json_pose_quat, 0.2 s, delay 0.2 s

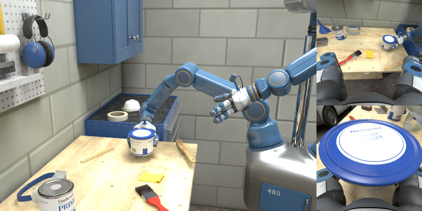R 239 -624 71, 80 40 -46, 45 -89 0, 91, tips 0 -57 117, 15 58 118, -16 55 118. L 332 -236 324, 26 -86 -44, -93 -35 12, 115, tips 0 79 111, 15 -75 116, -15 -75 116. Camera 1312 128 616, -82 -51 -27, -53 85 0
{"right": {"position": [0.239, -0.624, 0.071], "rotation": [0.121, -0.831, -0.195, -0.507], "gripper": 0.091, "thumb": [0.000, -0.057, 0.117], "index": [0.015, 0.058, 0.118], "middle": [-0.016, 0.055, 0.118]}, "left": {"position": [0.332, -0.236, 0.324], "rotation": [0.341, 0.716, -0.458, 0.402], "gripper": 0.115, "thumb": [0.000, 0.079, 0.111], "index": [0.015, -0.075, 0.116], "middle": [-0.015, -0.075, 0.116]}}

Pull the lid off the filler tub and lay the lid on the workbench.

{"right": {"position": [0.195, -0.615, 0.064], "rotation": [0.162, -0.810, -0.264, -0.498], "gripper": 0.077, "thumb": [0.000, -0.044, 0.117], "index": [0.016, 0.044, 0.119], "middle": [-0.015, 0.047, 0.119]}, "left": {"position": [0.299, -0.321, 0.281], "rotation": [0.322, 0.703, -0.519, 0.365], "index": [0.015, -0.078, 0.113], "middle": [-0.015, -0.078, 0.113]}}
